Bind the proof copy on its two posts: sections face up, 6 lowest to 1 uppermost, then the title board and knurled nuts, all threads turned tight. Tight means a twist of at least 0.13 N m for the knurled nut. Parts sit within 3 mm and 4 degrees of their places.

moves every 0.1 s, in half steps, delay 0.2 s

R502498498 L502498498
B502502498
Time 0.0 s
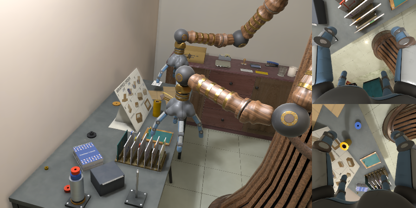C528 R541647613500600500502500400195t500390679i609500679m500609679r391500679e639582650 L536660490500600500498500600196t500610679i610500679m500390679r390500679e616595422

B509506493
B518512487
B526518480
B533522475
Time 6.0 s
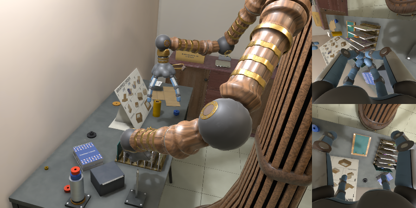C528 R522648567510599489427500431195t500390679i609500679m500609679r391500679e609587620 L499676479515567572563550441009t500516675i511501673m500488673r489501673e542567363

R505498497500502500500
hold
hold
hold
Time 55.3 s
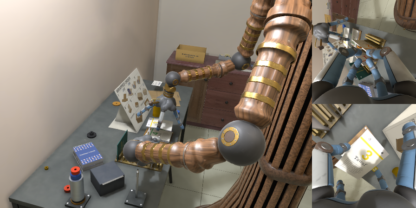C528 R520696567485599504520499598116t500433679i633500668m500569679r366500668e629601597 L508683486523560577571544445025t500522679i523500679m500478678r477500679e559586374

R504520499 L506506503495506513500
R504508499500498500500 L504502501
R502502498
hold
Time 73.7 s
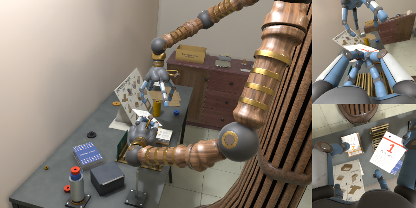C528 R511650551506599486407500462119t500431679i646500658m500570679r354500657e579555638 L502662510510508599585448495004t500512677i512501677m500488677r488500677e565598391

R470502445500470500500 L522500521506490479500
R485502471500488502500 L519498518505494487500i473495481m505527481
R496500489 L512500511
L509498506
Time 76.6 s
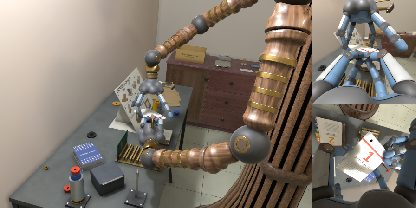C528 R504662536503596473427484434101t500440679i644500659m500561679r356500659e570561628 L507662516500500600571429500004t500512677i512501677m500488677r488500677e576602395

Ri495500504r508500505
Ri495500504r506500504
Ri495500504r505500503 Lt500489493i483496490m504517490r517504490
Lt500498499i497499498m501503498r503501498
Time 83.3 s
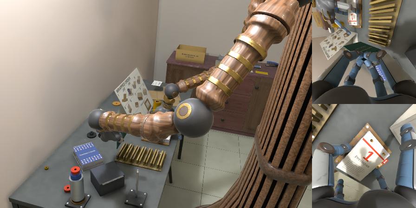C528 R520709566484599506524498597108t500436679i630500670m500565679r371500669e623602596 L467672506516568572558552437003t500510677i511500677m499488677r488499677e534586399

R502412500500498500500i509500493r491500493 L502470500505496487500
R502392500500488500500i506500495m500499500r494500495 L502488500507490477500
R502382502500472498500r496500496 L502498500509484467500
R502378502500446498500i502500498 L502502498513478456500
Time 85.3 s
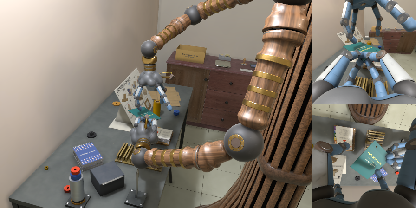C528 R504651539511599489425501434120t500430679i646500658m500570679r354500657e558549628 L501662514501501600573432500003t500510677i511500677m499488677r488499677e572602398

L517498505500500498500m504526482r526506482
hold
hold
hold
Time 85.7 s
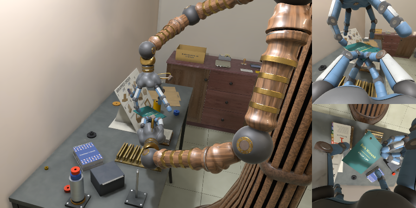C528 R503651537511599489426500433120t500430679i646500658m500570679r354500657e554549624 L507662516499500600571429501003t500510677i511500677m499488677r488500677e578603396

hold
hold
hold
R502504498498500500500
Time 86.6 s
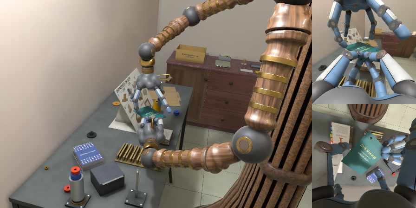C528 R503654536511599488426500433120t500430679i646500658m500570679r354500657e555551624 L506662516499500600571429501003t500511677i511500677m499488677r488500677e578602396

R505522497t500505500m500495500
R504514499t500505500m500495500
Rt500505500m500495500
R502500498t500506500m500495500
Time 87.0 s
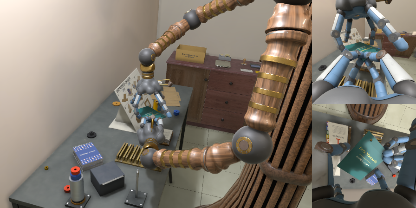C528 R503660535511598486426498433115t500433679i646500658m500568679r354500657e557555622 L506662516499500600571429501003t500511677i511500677m499488677r488500677e578602396

Rt500506500m500495500
Rt500506499m500494499
Rt500501499m500499499
Rt500504499i499500501m500495499r501500501
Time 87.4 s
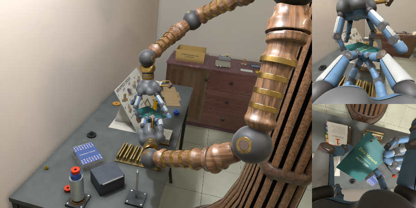C528 R503661535511598486426498433103t500439680i646500658m500562679r354500657e557555622 L506662516499500600571429501003t500511677i511500677m499488677r488500677e578602396

Rt500507499i492500506m500491499r505500504
Rr509500507
Ri492500506r508500506
Ri492500506r508500506
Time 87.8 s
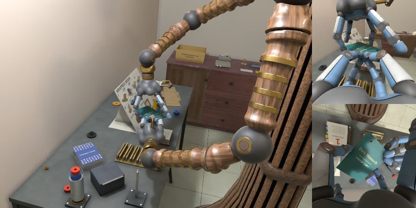C528 R503661535511598486426498433101t500440679i644500660m500561679r356500659e557555622 L506662516499500600571429501003t500511677i511500677m499488677r488500677e578602396

Ri492500505r508500506
Ri492500505r508500505 Lt500485490i480499487m504519487r520504487
Ri492500505r508500505 Lt500495497i493499496m501507496r507502496
Rr507500504 Lt500501500i501500500m500499500r499500500
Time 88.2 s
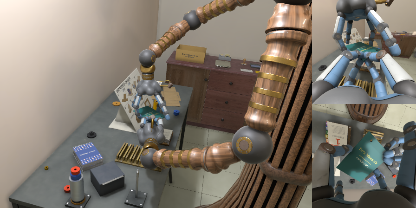C528 R503661535511598486426498433100t500440679i633500667m500561679r366500667e557555622 L506662516499500600571429501003t500511677i511500677m499488677r488500677e578602396

Ri494500503r507500504 Lt500501500i501500500m500499500r499500500
Ri495500503 Lt500501500i501500500m501499500r499500500
Lt500502499i502500499m501498499r499501499
Lt500503499i502500499m501498499r498501499
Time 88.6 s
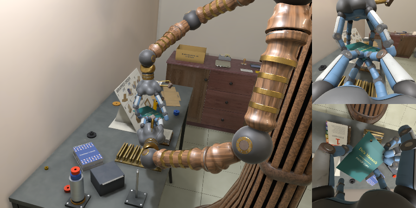C528 R503661535511598486426498433100t500440679i625500672m500561679r375500673e557555622 L506662516499500600571429501007t500513678i513500678m499486677r486499677e578602396

Li503499500m501498500
R504500501 Lt500504500i504499500m501497500r496501500
R505500505 L503498496498500500500t500506501i507499501m500494501r494500501
R508498512500502500500 L502498490492498498500t500506502m500495502r495500502
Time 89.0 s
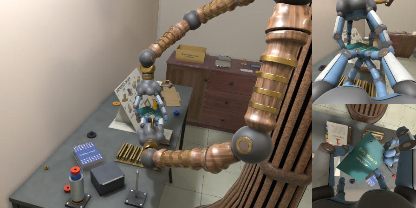C528 R503661535511598486426498433100t500441679i621500674m500561679r378500674e557555622 L506662516499500600571429500012t500515677i515501677m499484676r484499676e578602396

R515498525500510500500 L502496478474496495500i505500502m500496502e503476444
R525498540500520500500 L505494466461492492500r498500501e497458410
R528498544498532500500 L504492460457492492500m500499501r499500501e488450406
R528498542500540500500 L503494464461492492500e475450422
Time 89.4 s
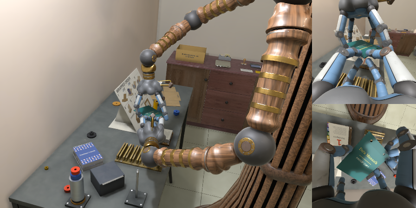C528 R505661538510598486424498435100t500441679i621500674m500561679r378500674e559555624 L506662514498509600569428508023t500522678i521500678m500479678r479500678e578600390

R526500542500546500500 L500494467465492493500m500499500e458446433
R524500542500546498500 L500496469467494493500e437438437
R521500537500542498500 L499496473471494494500e417432445
R519500528500536500500 L498496479474494495500e410432460
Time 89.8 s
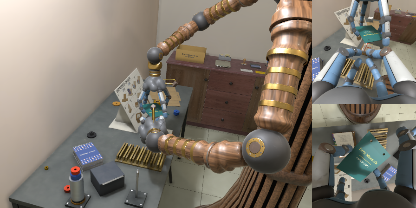C528 R510661547505598483409498460100t500441679i621500674m500561679r378500674e573558633 L507662506494538592563430533025t500522679i522500679m500478679r477500679e574589371

R517500526500534500500 L498494481476494495500e421440474
R517498526500534500500 L499494484478496496500e450462486
R519498526500536500500 L499494484478496496500e487490495
R521498527500538500500 L499496484474494495500e521518506
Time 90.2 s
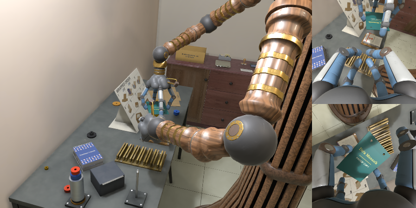C528 R514661554501598482401499488100t500441679i621500674m500561679r378500674e585561637 L506662500492557582559436550025t500522679i522500679m500477679r477500679e556574361

R522500531500550498500 L497502483467492493500e534538523
R524504535500564498500 L493506482457490492500e515540536
R522512533500574500500 L490512480449490490500
R514528523500586500500 L486526479441488488500
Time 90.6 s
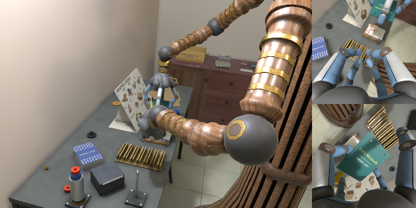C528 R517661560496598482402500520100t500441679i621500674m500561679r378500674e597565639 L505662496491572569554445563026t500522679i522500679m500477679r477500679e559576362

R508546510500596498500e570578436 L488538479435486487500
R504568501502598498500 L491542486435486487500e446546610
R503582496502598498500 L493538493441488488500e479564626
R503592496502598498500 L503528496455492491500e503560609
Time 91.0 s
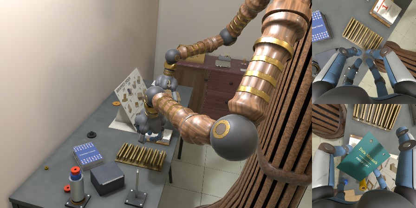C528 R520667566487598487434501575100t500441679i621500674m500561679r378500674e615579630 L502668491494594534544472585026t500522679i522500679m500477679r477500679e551582374

R505598495502592500500 L508518500473494495500
R505596495502572500500 L508508500486498497500
R505588495502548500500
R503572496502524500500
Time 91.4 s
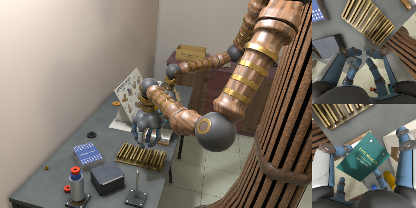C528 R520687566484599499501501600100t500441679i621500674m500561679r378500674e626596607 L501675489500600502537498593026t500522679i522500679m500477679r477500679e549593394

R502552498502508500500
R502530498
R502512500 L504500501
hold
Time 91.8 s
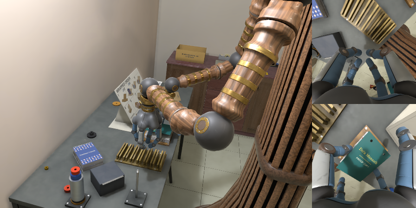C528 R520703566484599503524501597100t500441679i621500674m500561679r378500674e626602596 L501675488500600500537500593026t500522679i522500679m500477679r477500679e548593396

hold
R502500498
hold
hold
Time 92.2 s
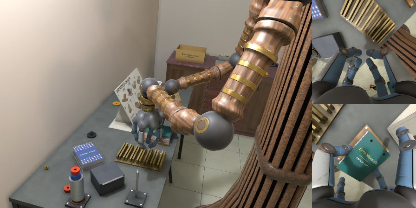C528 R520704566484599503524501597100t500441679i621500674m500561679r378500674e625602596 L502675489500600500537500593026t500522679i522500679m500477679r477500679e548593396

hold
hold
R500496498
hold
R502498498
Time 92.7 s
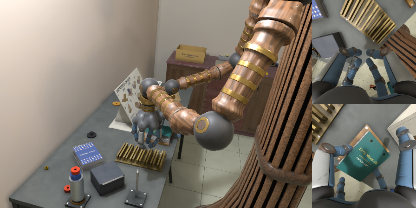C528 R520705566484599503524501597100t500441679i621500674m500561679r378500674e625602596 L501675489501600500537500593026t500522679i522500679m500477679r477500679e548593396

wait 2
R502500500
R502502502
hold
R502502500
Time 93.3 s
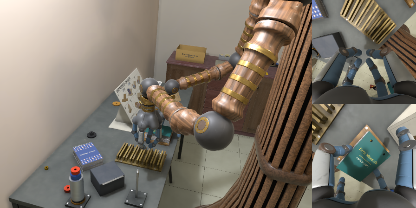C528 R520705566484599503524501597100t500441679i621500674m500561679r378500674e625602596 L502675489501600500537500593026t500522679i522500679m500477679r477500679e548593396

R502506498
R502512498
R502514498
R502514500
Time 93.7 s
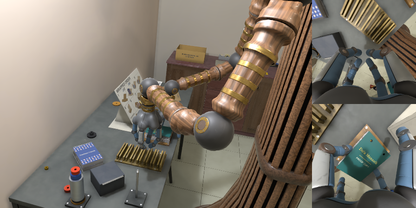C528 R520706566484599503524501597100t500441679i621500674m500561679r378500674e625602595 L502675489500600500537500593026t500522679i522500679m500477679r477500679e548593396

R502512500
R502508500
R502504498
hold
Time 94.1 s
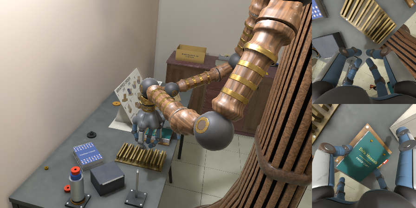C528 R520709566484599503524500597100t500441679i621500674m500561679r378500674e624603594 L502675489500600500537500593026t500522679i522500679m500477679r477500679e548593396

hold
R502498500500500500500
hold
R502500500
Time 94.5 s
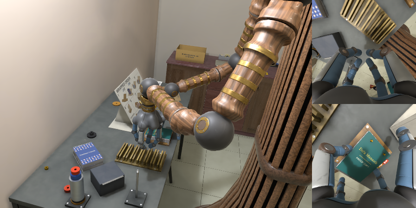C528 R520709566484599504524500597100t500441679i621500674m500561679r378500674e624603594 L502675488500600500537500593026t500522679i522500679m500477679r477500679e548593396

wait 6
Rt500504499m500494499
Rt500501500m500499500
Rt500499500m500501500
Rt500499500m500502500
Rt500498500m500502500
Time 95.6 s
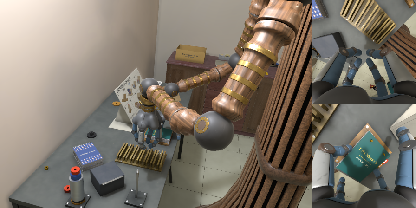C528 R520709566484599504524500597101t500440679i621500674m500561679r378500674e624603594 L502675488501600500537500593026t500522679i522500679m500477679r477500679e548593396

R502498498t500498500m500503500
Rt500493500i507500496m500508500r493500496
Rt500493500i515500491m500509500r485500491
Ri518500488m500505500r484500489
Ri515500490m500501500r485500489
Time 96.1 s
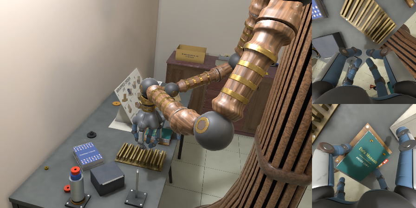C528 R520709566484599504524500597109t500436679i623500674m500565679r377500674e624603594 L501675489501600500537500593026t500522679i522500679m500477679r477500679e548593396

Ri510500492r490500492
Ri506500495r493500495
hold
Ri502500498r498500498
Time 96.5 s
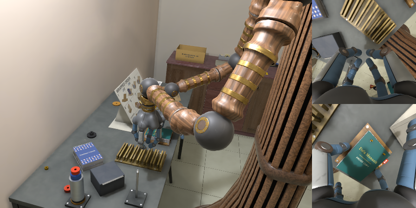C528 R520709566484599504524500597119t500431679i642500661m500570679r358500661e624603594 L502675489501600500537500593026t500522679i522500679m500477679r477500679e548593396

hold
R500496500i501500499
R500484500
R500462498500494500500
R504440503500482502500
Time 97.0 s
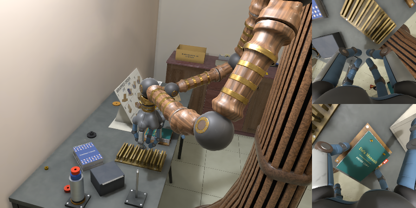C528 R520709566484599504524500597119t500431679i645500658m500570679r354500658e624603594 L502675489501600500537500593026t500522679i522500679m500477679r477500679e548593396

R503416507502452502500
R505404515502426502500
R508406524502414502500
R508414530502410502500
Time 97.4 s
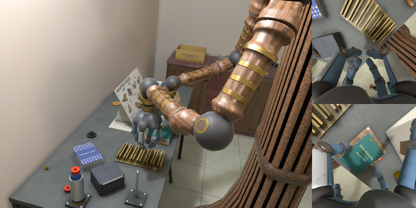C528 R520696567482598502507499600119t500431679i646500658m500569679r354500657e626598603 L502675488501600500537500593026t500522679i522500679m500477679r477500679e548593396

R508416530504410503500e460400619
R508416532504412503500e454390611
R508418534504414501500e450384600
R509420536506410501500e444378589
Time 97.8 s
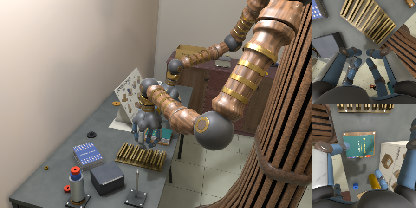C528 R522677572482598493444496583119t500431679i646500658m500569679r354500657e620580629 L502675489500600500537500593026t500522679i522500679m500477679r477500679e548593396

R509422536506408501500e440370578
R509436538508404502500e435370563
R509454538510400502500
R509472538510398500500
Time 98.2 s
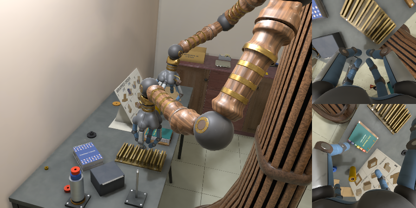C528 R524660580487598487405492529119t500431679i646500658m500569679r354500657e610554649 L502675489500600500537500593026t500522679i522500679m500477679r477500679e548593396

R509484536512396500500
R508494532514396501500e418410504
R506496524516396499500
R504496513516406499500e429452486
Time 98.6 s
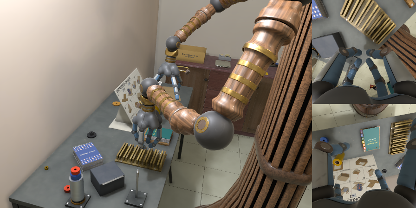C528 R526654589496599489412491454119t500431679i646500658m500569679r354500657e596530656 L502675489500600500537500593026t500522679i522500679m500477679r477500679e548593396

R504498503512432500500e469492490
R504498499506460499500
R504498499504482499500e491504496
R502498498502496500500
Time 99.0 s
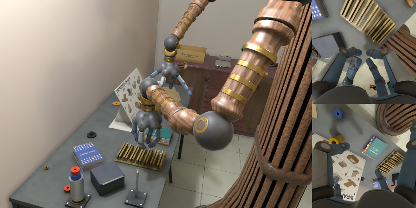C528 R526654593500600498461498408119t500431679i646500658m500569679r354500657e583519655 L501675489501600500537500593026t500522679i522500679m500477679r477500679e548593396

hold
hold
B500501497
B501503488
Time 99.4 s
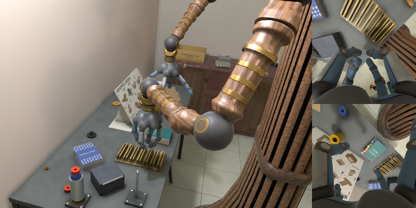C528 R527653593500600500468500405119t500431679i646500658m500569679r354500657e583520654 L502675489500600500537500593026t500522679i522500679m500477679r477500679e548593396

B503507475
B505510461
B506513449
B508516439
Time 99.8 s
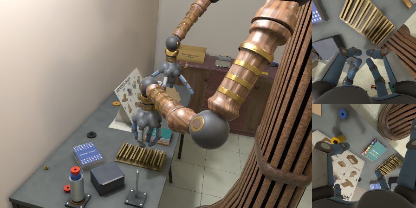C528 R530654595500600500465500406119t500431679i646500658m500569679r354500657e588520655 L501675492500600500540500592026t500522679i522500679m500477679r477500679e544593398

B509518432
B509518428
B509518427
B509518429
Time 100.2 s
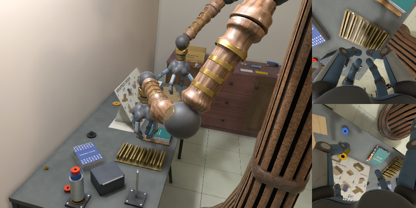C528 R545654606500600500448500414119t500431679i646500658m500569679r354500657e613520654 L498675509501600500556500583026t500522679i522500679m500477679r477500679e524593409

B508517433
B507515440
B506512450
B504509463
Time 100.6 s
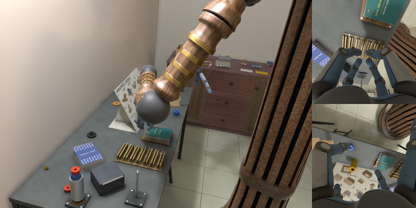C528 R566654614500600500431500427119t500431679i646500658m500569679r354500657e643520647 L500675530501600500572500569026t500522679i522500679m500477679r477500679e504593426

B503506477
B501503490
hold
hold
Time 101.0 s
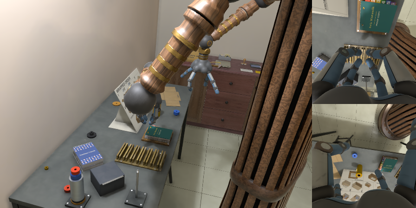C528 R579654617500600500423500436119t500431679i646500658m500569679r354500657e658520641 L503675542500600500580500560026t500522679i522500679m500477679r477500679e494593438

hold
hold
hold
L497500495500502500500t500501500i501500500m500499500r499500500
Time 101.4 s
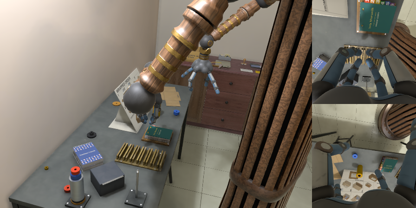C528 R579653617500600500423500436119t500431679i646500658m500569679r354500657e659520640 L503675542500600500580500560026t500522679i522500679m500477679r477500679e494593438

L493498493500506500500
L484498489500512500500t500501500i501500500
L469498482500520500500
L449500472502530500500
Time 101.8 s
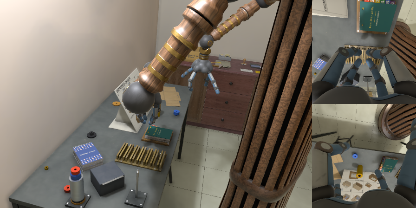C528 R579654617500600500423500436119t500431679i646500658m500569679r354500657e659520640 L502675541500600500582500557027t500523679i523500679m500477679r477500679e493593438

L430500462502536500500e446456473
L412498452500540500500e439446468
L399498445500540502500e441442466
L393500442500540502500e446440463
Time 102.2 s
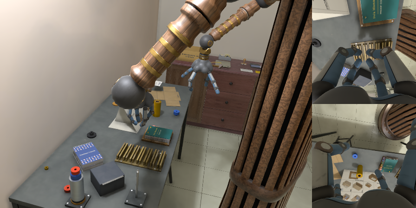C528 R579654617500600500423500436119t500431679i646500658m500569679r354500657e659520640 L490675535500600500593500537028t500523679i523500679m500476679r477500679e485586433

L391498442500540500500e450440466
L389496442500540500500e453440470
L389498442500540502500e458442473
L389500442500542502500e463446481
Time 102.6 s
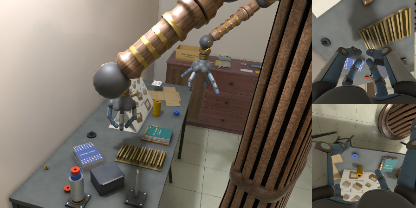C528 R579654617500600500423500436119t500431679i646500658m500569679r354500657e659520640 L466675523499600500600501506028t500523679i523500679m500476679r477500679e473573424

L391498442500542502500e466448485
L391498442500540502500e469452490
L391498442500540502500e473456495
L391498444500540502500e476462499
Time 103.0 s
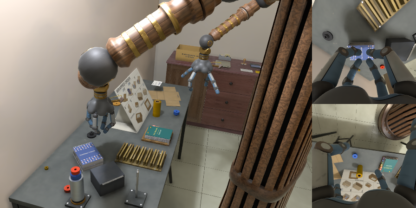C528 R579653617500600500423500436119t500431679i646500658m500569679r354500657e659520640 L442675510497600501597503475028t500523679i523500679m500476679r477500679e465561418

L391496444500540502500e478468506
L391496442498542502500e482472511
L393496444498542502500e482476519
L402498448500540502500e486486520
